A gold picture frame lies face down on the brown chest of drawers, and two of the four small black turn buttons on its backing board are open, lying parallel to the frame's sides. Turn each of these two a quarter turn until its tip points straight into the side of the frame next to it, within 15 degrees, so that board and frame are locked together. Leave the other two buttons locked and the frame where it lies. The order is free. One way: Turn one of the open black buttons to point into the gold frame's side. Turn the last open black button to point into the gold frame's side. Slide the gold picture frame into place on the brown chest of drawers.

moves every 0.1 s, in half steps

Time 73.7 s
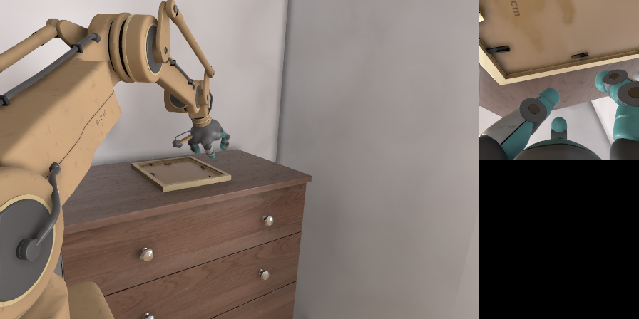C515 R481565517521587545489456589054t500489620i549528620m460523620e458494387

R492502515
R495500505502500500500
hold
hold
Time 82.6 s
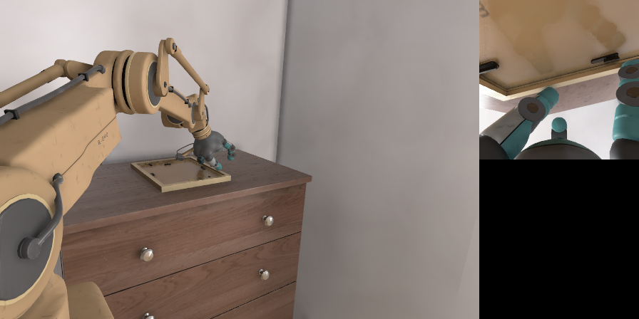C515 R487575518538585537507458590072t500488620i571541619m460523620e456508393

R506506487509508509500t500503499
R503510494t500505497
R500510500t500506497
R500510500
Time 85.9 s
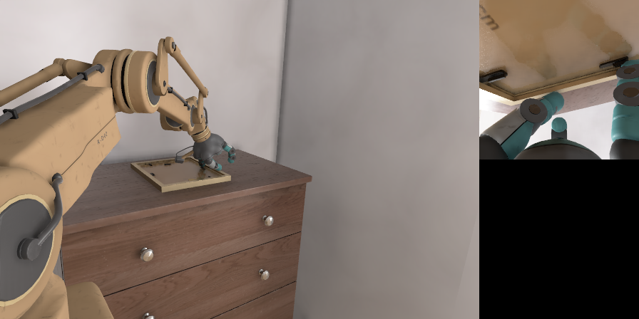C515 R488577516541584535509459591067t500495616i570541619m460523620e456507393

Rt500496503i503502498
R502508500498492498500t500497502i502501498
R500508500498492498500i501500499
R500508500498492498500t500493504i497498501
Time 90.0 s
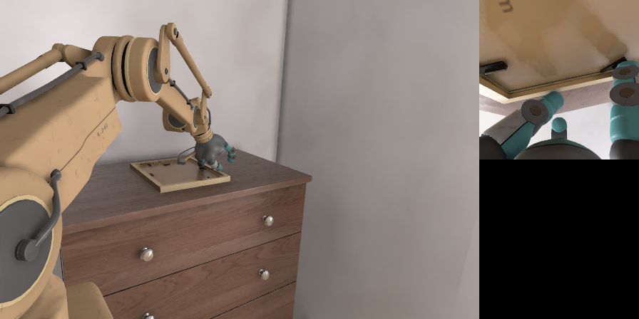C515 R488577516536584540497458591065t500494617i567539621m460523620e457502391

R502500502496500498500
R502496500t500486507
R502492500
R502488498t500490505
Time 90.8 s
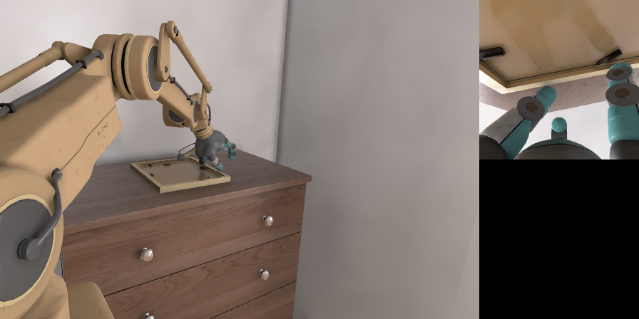C515 R488574516537585539497459591066t500487621i563536623m460523620e457501390

Rt500503499
Ri505503497
Ri500500499
Ri490494503
Ri491495503
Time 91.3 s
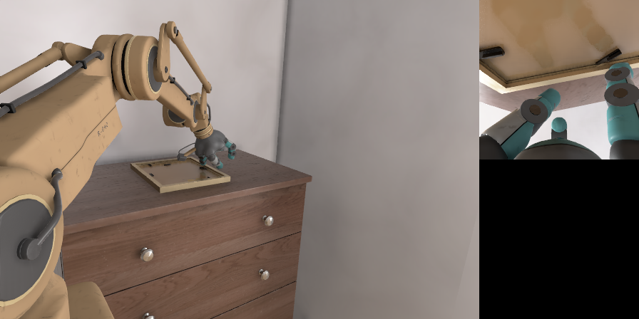C515 R488574516537585539497459591063t500490619i560535624m460523620e457502390

hold
hold
hold
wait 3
R498500502498496502500
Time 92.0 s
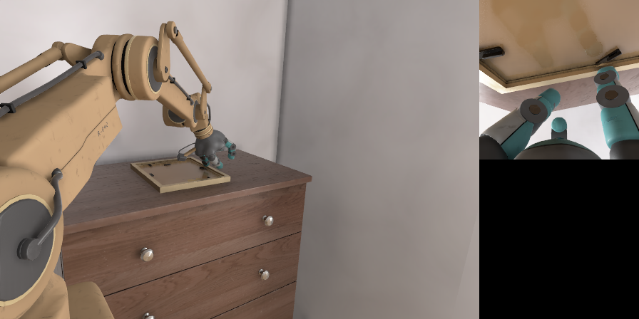C515 R488574516537585539497459591056t500490619i552530627m460523620e457502391

R493498507498490504500
R488498515497478506500
R483498520497470508500
R481500522497466508500
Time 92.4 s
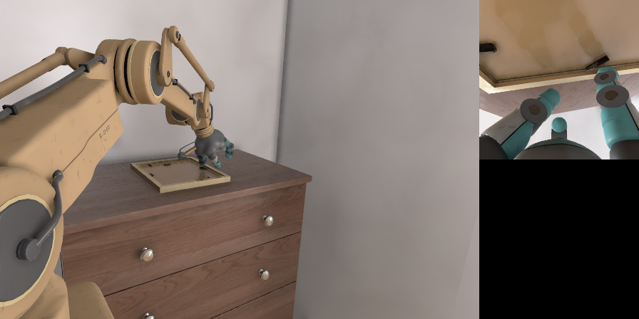C515 R486574519528587541485461591056t500490619i552530627m460523620e458504391

R481500522499466508500
R481500522501466508500
R483498522503468508500
R486498516503474506500
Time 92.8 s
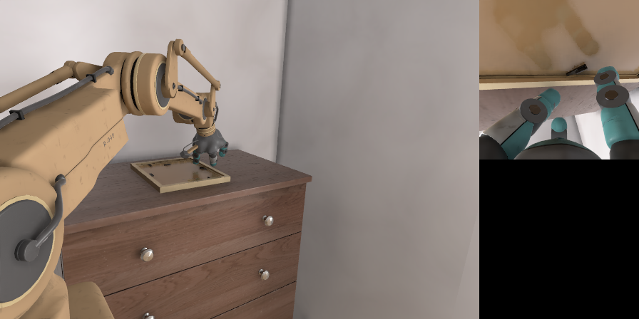C515 R482574524512588546466460585056t500490619i552530627m460523620e460509393

R491500511502484504500
R496506503500492502500
R498510500
R500512500
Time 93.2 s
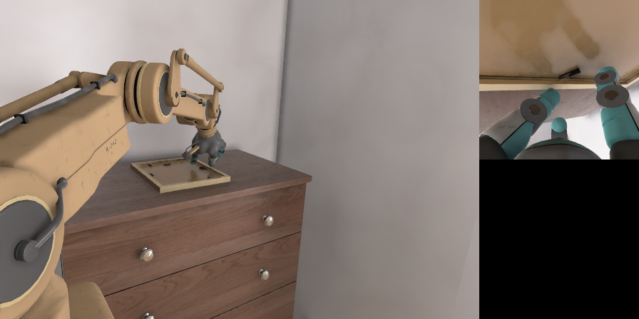C515 R480575525507588547460459582056t500490619i552530627m460523620e461511393

R500510500
R500510500
R500510500
R500510502t500497502
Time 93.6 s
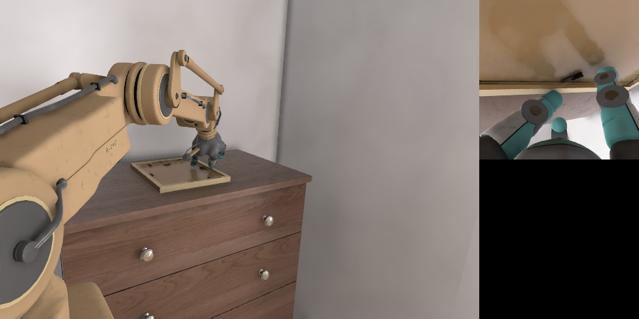C515 R481576525507588547460459582054t500494617i552530627m460523620e461512393

R498510502t500495503
R498510502t500493504
Rt500490505
Rt500486507
R498508504t500484508
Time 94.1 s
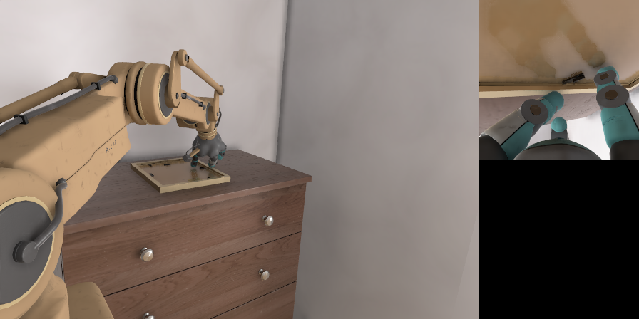C515 R481577525507588547460459582053t500494617i552530627m460523620e461512393

Rt500478509i506503498
Rt500489506i505503499
Rt500494503i503501499
Rt500499501
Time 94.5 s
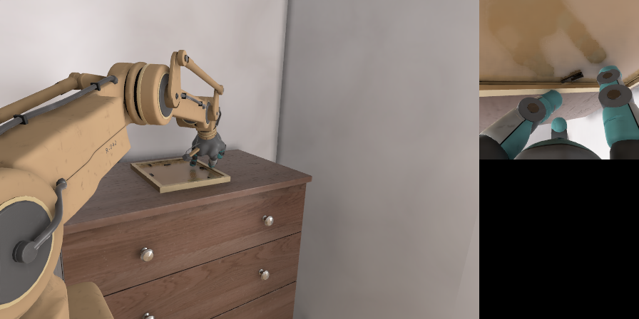C515 R481576525507588547460459582056t500493617i554531626m460523620e461512393

R498510502t500502499i498499500
Rt500504498i495497500
Rt500504498i494497501
Ri494496500
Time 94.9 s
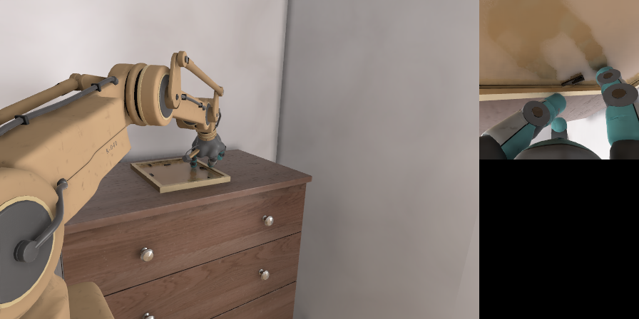C515 R480577525507588547460459582050t500498615i551529626m460523620e461512393

Rt500497502i492496500
Rt500493504i492495500
R502502500t500492505i489494500
Rt500487507i488493499
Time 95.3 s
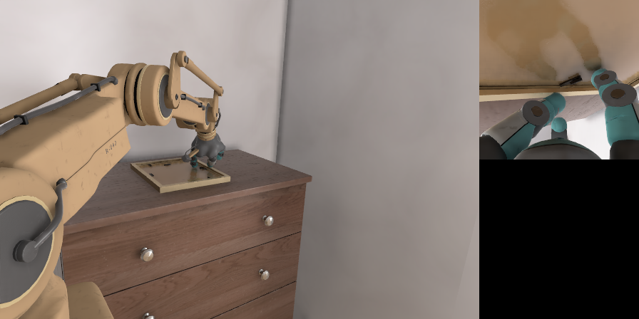C515 R480577525506588547460458582047t500497615i545526627m460523620e461512393

Rt500485508i489493499
Rt500482509i504503499
Rt500482509i505503499
hold
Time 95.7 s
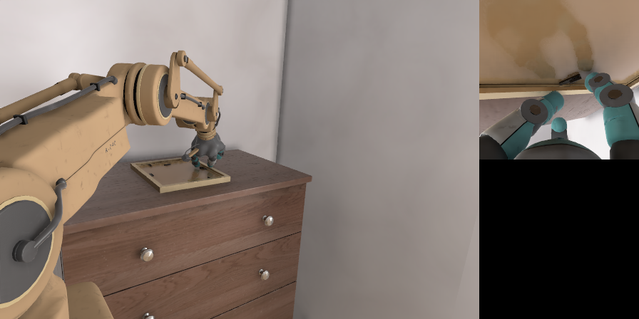C515 R480577525506588548460458582045t500495616i541524626m460523620e461512393

Ri502501498
hold
Ri499499499
Ri497499499
Ri497498498
Rt500485507
Ri497498498
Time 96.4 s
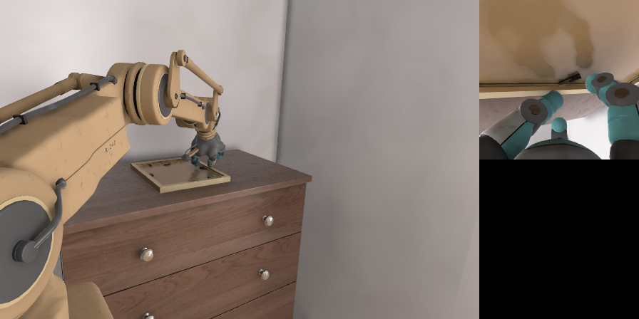C515 R480577525506588548460458582044t500494617i539523623m460523620e461512393

Rt500486507i497498498
Rt500489506i497498498
R504508500t500494504i497498498
R504506500t500497502
R504500500t500500501
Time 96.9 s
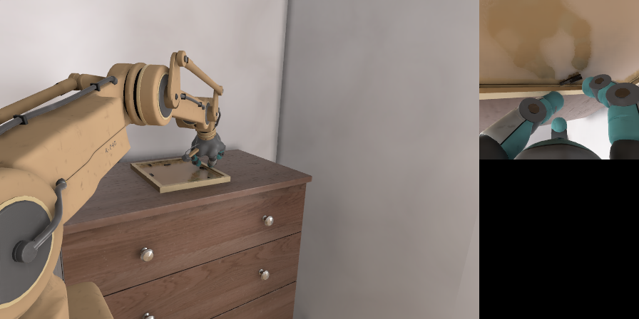C515 R480577525506588547460459582040t500495616i535520620m460523620e461512393

R504492500500502500500t500502499
R507488495498512500500t500504498
R509488489496522500500t500500501
R510494487496526500500t500495503
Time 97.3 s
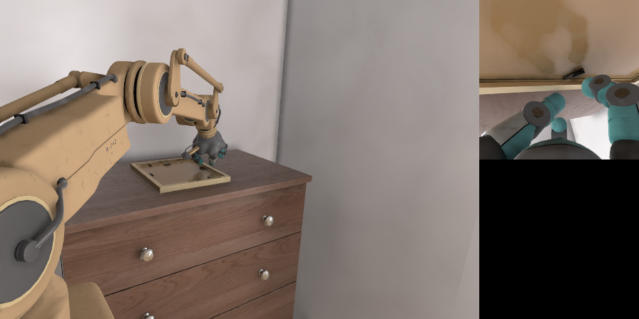C515 R482575524510588545467460585039t500497615i535520620m460523620e461511393

R509500489498526500500t500493504
R505504493498516500500
R502508496
R500510498
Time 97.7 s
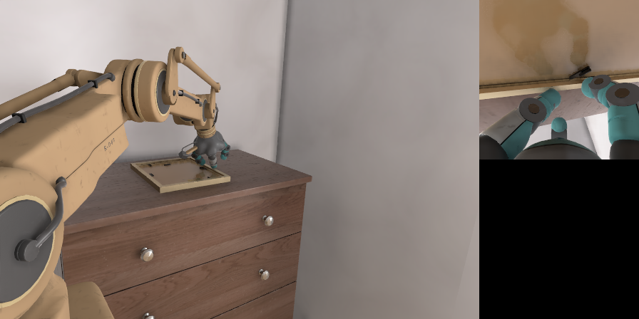C515 R483576523515589543477461589042t500491619i535520620m460523620e460511393

R500512500t500500501
R500512502t500501500
hold
R500508504t500497502
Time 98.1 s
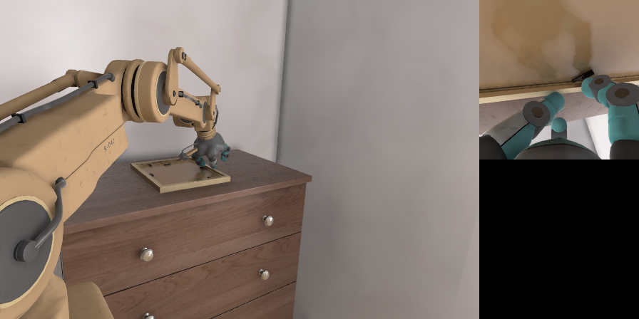C515 R483577522516589543477461589039t500496616i535520619m460523620e460511393

Rt500492504
Rt500488507i501500501
R500506502500500500500t500483508
Rt500483509i501501501
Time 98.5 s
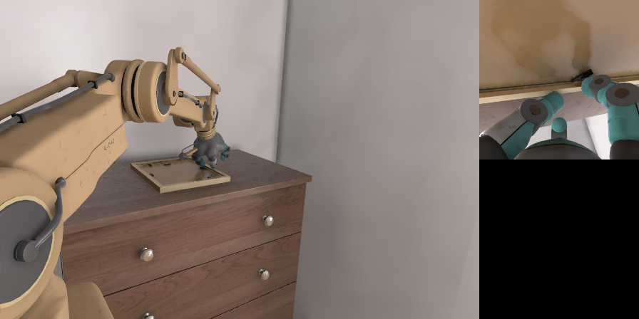C515 R483577523515589543478461589040t500495616i535520620m460523620e460511393

hold
R500502502t500485508
R500494502t500487506i500500499
R498492502498494496500t500490505i499500499
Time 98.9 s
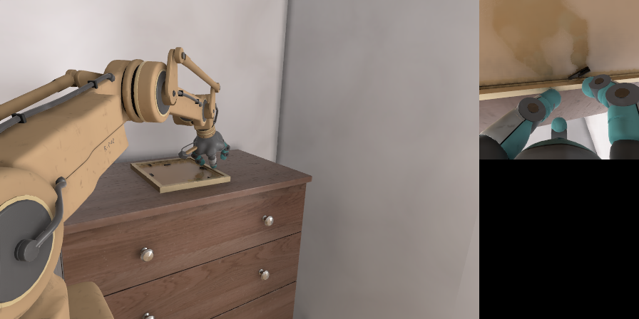C515 R482575523515589543477461589044t500489619i535520620m460523620e460511393

R496494503499490492500t500494503
R493498507499486490500t500503499
R493502507499486490500t500510494
R496506503t500512493
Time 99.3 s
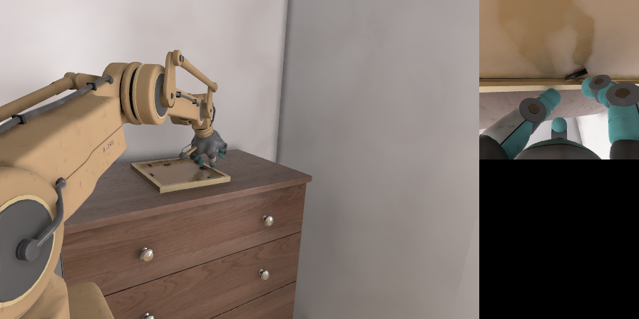C515 R481575524518588543467464587041t500493618i535520619m460523620e459512394

R500508500t500505497
R500508500t500497502
R500510500t500493504
hold
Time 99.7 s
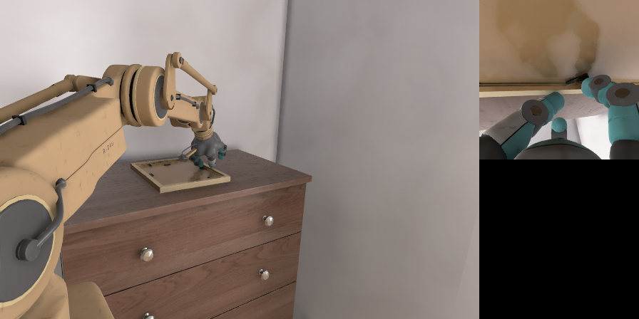C515 R481577524518588544466464587039t500496616i535520619m460523620e459513394

R500508500t500492504
Rt500492505
Rt500493505
Rt500495504
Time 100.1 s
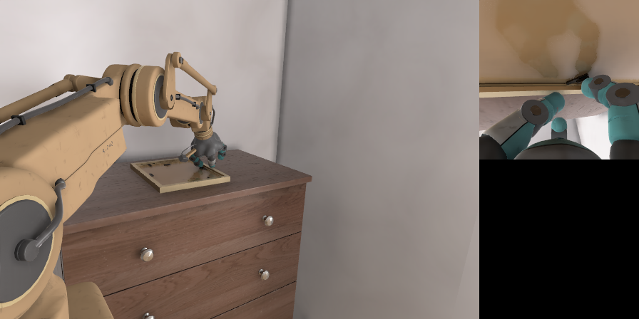C515 R481577524518588544466464587039t500496616i535520619m460523620e459513394

hold
Rt500492505
R500506502498498498500t500488507
R500506502499496494500t500483508
R500508502499492494500t500480510i500500501
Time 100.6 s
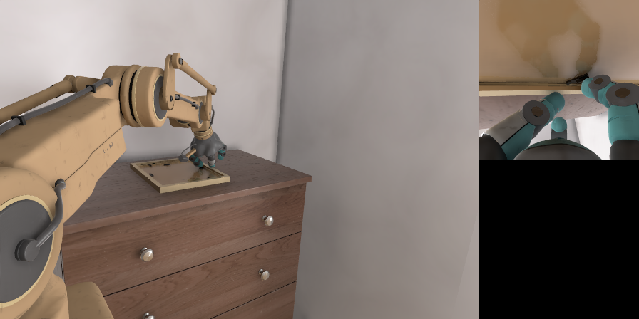C515 R481577524519588544465465587039t500495616i535520619m460523620e458513394

R500508502498488496500t500477510
R502510502498488500500t500480509
R502512502498488500500t500484507
R502514502500488500500t500488506i500500499
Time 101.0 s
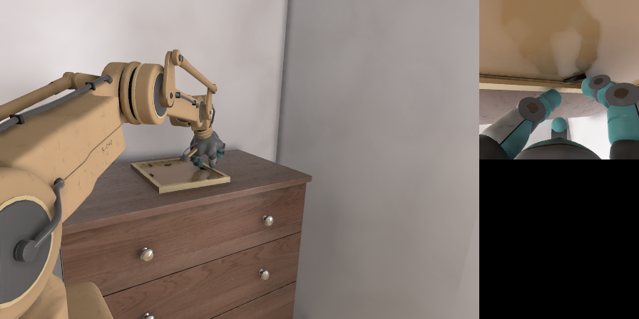C515 R481576524517588544457466584042t500491618i535520620m460523620e459512394

R502516502500488502500t500493504
R502516502500488502500t500499501i500500498
R502514504500490500500t500503499
Rt500503498i502501500
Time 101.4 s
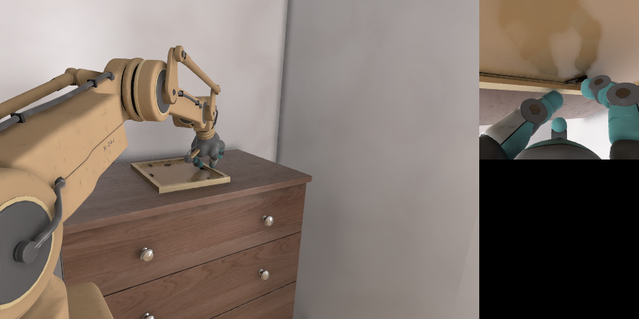C515 R481577524512588546451465580040t500494617i534520618m460523620e460511393

R500510504t500502499i503501502
R502508502500498500500t500499500i502501502
Rt500496502i501501502
Rt500494504i501500502
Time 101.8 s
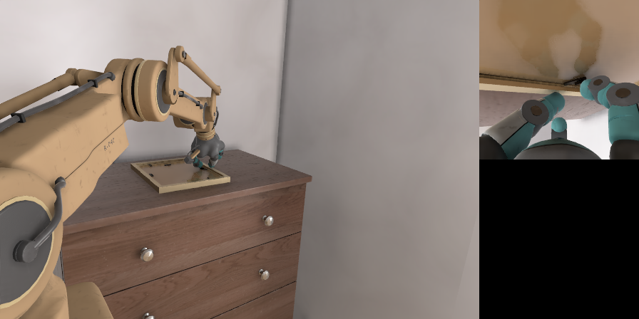C515 R481577524511588546450465579038t500496616i533519617m460523620e460511393

Rt500494504i500500502
R502502502
R502496504t500493504i501501502
R502490504t500491505i502501502
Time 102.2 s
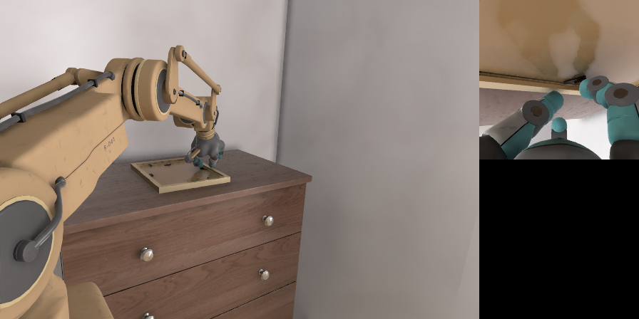C515 R481576524511588546450465579039t500493617i533519619m460523620e460510393

R502488502t500491505i504502503
R500490500498504500500i502501501
R500494500498506504500t500497501i501500499
R498500502499508506500t500502499
